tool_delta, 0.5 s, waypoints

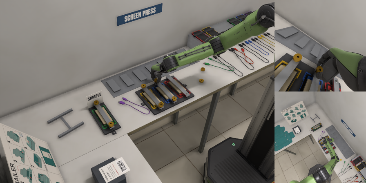R 106 1077 1193, 1 100 1, -46 -1 89, 18, tips 13 31 124, 24 63 125, 6 65 125, -10 41 57. Base. Camera 1128, 0 70 71, 100 1 0

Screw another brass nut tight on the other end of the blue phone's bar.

R501502500504502542485t506532485i498486495m499484493r500501499 B500500500
